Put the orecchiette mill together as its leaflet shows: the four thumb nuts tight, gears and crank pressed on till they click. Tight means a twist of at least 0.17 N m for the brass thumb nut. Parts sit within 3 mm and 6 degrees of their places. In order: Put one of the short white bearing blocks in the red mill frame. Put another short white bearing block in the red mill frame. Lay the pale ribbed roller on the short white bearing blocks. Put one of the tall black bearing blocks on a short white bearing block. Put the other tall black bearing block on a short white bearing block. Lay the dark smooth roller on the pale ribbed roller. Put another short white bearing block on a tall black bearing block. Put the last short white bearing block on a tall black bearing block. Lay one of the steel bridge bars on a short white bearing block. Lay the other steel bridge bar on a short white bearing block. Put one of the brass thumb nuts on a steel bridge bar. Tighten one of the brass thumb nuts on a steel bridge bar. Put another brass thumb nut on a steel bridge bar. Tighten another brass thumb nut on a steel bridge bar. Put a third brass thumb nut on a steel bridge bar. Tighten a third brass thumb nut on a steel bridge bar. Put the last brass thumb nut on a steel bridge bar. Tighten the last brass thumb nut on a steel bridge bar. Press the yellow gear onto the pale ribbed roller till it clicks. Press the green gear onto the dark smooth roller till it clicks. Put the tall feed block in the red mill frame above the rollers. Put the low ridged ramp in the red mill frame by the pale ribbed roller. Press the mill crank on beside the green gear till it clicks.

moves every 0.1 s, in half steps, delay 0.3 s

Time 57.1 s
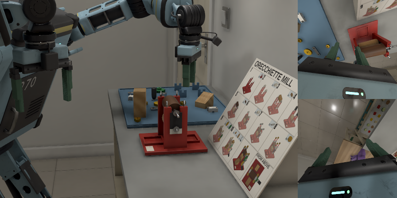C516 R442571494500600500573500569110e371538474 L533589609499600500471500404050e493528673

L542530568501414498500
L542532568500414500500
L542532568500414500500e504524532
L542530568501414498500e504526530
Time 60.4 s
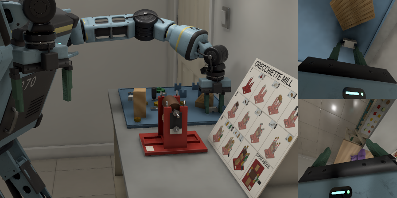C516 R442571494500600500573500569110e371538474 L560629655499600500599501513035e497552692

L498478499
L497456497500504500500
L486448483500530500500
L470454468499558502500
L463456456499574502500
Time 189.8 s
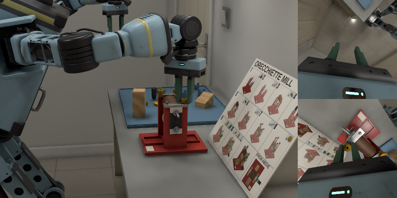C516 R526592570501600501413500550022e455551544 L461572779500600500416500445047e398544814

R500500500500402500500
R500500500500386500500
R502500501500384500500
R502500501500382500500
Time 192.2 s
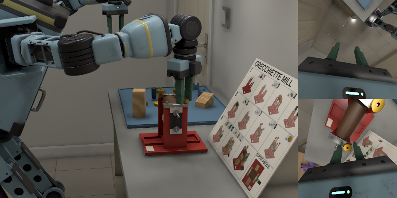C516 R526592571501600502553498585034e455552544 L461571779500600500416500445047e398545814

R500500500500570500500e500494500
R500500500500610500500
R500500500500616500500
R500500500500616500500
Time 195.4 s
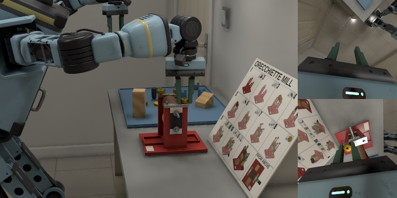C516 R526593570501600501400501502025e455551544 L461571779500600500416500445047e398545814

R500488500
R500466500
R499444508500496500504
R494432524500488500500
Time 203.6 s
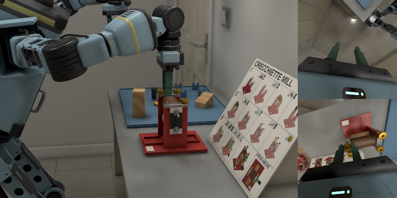C516 R514587569500600501487499599024e447555537 L461572779500600500416500445047e399546814

hold
hold
hold
R500502500500498500500
R498508499500496500500
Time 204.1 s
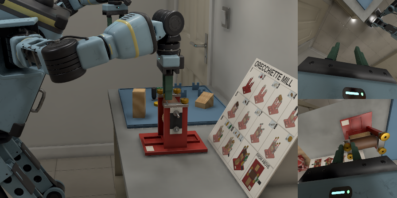C516 R514589569501600501487499599024e446555537 L461571779500600500416500445047e398545814

R497510501500496500500
R499510502500494500500
R500508500
R500508500
R500508500
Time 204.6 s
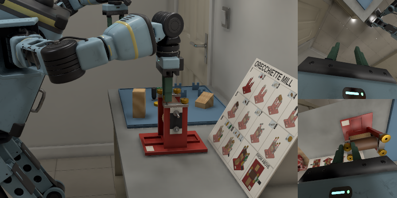C516 R513590569501600501484499599024e446555537 L461571779500600500416500445047e399545814

R500508500
R500506500
R500508500
R500510500
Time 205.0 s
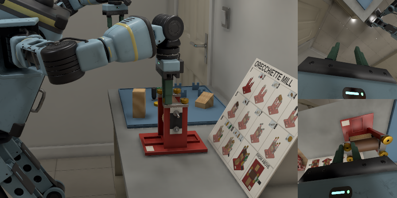C516 R513592569501600501483499599024e446556537 L461571779500600500416500445047e398545814

R500500500
hold
hold
hold
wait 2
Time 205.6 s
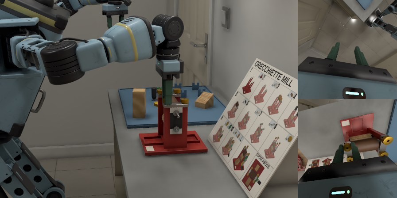C516 R513592569501600501483499599024e445556537 L461571779500600500416500445047e399545814

R500500500500548500500
R500500500500598500500
R500502500500616500500
R502500501500616500500
R502500501500616500500e500496500
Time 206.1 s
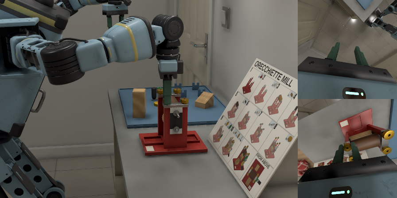C516 R513592569501600501508499600024e445556537 L461571779500600500416500445047e398545814

R502502501500616500500
R502502501500616500500
R502502501500618500500
R502502501500618500500
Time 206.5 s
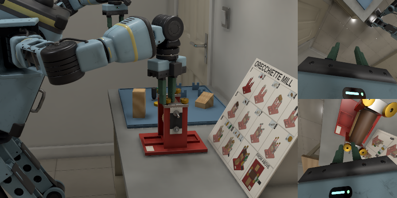C516 R513592569501600501582499557024e446556537 L461571779500600500416500445047e399545814

R502502501500618500500e500494500
R502502501500616500500
R502502501500616500500
R502502501500616500500
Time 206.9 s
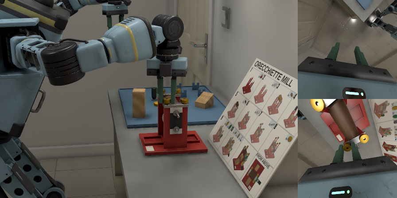C516 R513592569500600501596500472024e446557537 L461571779500600500416500445047e399546814

R502502501500616500500
R502502501500616500500
R503502499500618500500e498494499
R503502499500618500500
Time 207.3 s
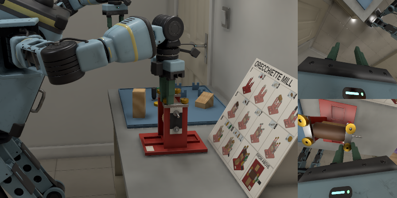C516 R513592569500600501539501408024e446556537 L461571779500600500416500445047e399546814

R503502499500618500500
R503502499500618500500
R501502498498616499500
R500502500498616499500
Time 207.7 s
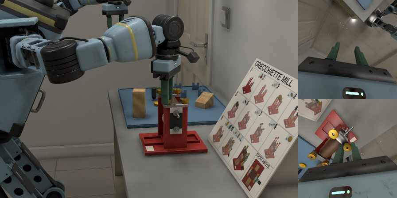C516 R513592569500600501453501412024e446556537 L461571779500600500416500445047e398545814

R500502500500618500500e500494500
R500502500500618500500
R500500500500608500500
R500500500500566500500
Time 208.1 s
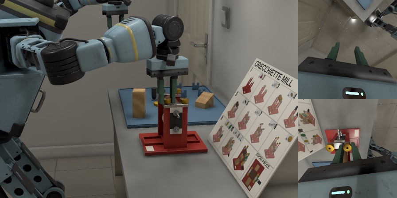C516 R513592569500600501402501480024e446556537 L461571779500600500416500445047e398545814

R500500500500524500500
hold
hold
R500502500500450500510
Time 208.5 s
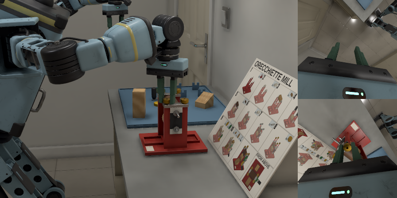C516 R513592569500600501409500542024e445556537 L461571779500600500416500445047e398545814

R500502500500400500500
R501500498500384500500
R501498498500384500500e500494500
R500500500500384500500
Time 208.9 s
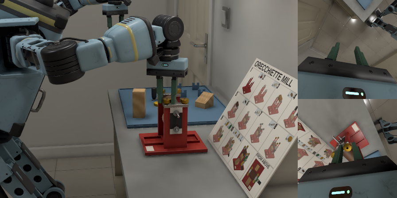C516 R513593569500600501402500518034e446556537 L461571779500600500416500445047e398545814

R500500500500384500500
R500500500500384500500
R502500501500384500500
R502500501500382500500
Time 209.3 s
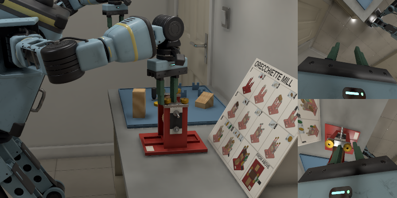C516 R513592568500600501424501436034e445556537 L461571779500600500416500445047e398545814

R500500500500382500500e500496500
R500500500500384500500
R500500500500384500500
R500502500500382500500
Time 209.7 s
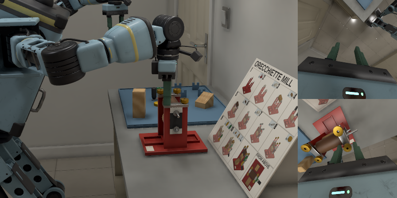C516 R514592569500600501502501400034e446557537 L461571779500600500416500445047e398545814

R500500500500384500500
R500500500500384500500e502496501
R499500502500384500500
R500500500500384500500
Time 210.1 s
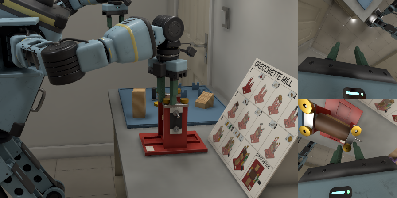C516 R514593569501600501579500438034e446557537 L461571779500600500416500445047e398545814

R500500500499382502500
R500500500499382502500
R500500500500384500500e500496500
R498500499500384500500
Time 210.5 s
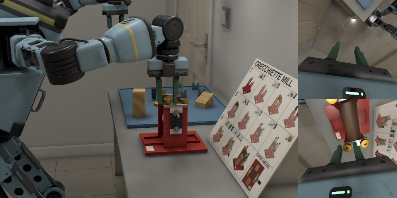C516 R514592569501600501598499522034e445556537 L461571779500600500416500445047e398545814

R498498499500382500500
R500502500499382502500
R500500500500400500466
R500500500500482500500
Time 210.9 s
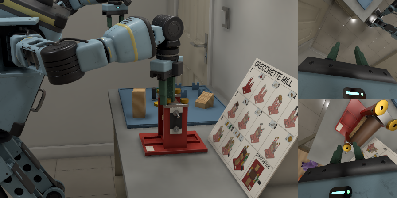C516 R513592569501600501545499589034e445556537 L461571779500600500416500445047e398545814

R500500500500568500500e502494501
R500500500500610500500
R500500500500618500500
R502500501500616500500
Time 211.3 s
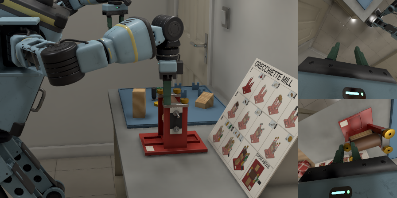C516 R513592569501600501508499600023e445557537 L461571779500600500416500445047e398545814

R502500501500618500500
R502500501500618500500e502494501
R502500501500616500500
R502500501500618500500
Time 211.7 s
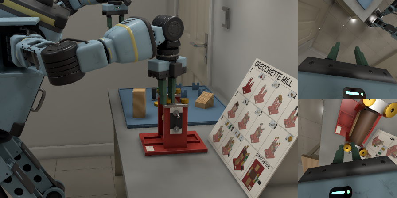C516 R513592569500600501588499547022e446557537 L461571779500600500416500445047e398545814

R502500501500618500500
R502500501500616500500
R502500501500616500500e500498500
R502500501500618500500
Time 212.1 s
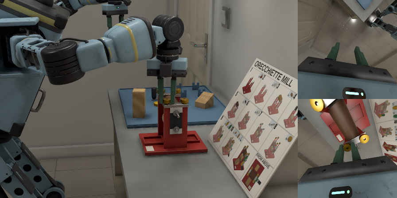C516 R513593569500600501596500472022e446556537 L461571779500600500416500445047e398545814

R503500499498618499500
R503500499498616499500
R503500499498618499500e500494500
R503500499498616499500
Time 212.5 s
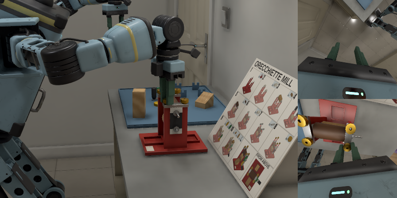C516 R513593569500600501539501408022e446556537 L461571779500600500416500445047e398545814

R503500499498616499500
R501500498498618499500
R501500498498616499500
R501500498498618499500e502494501
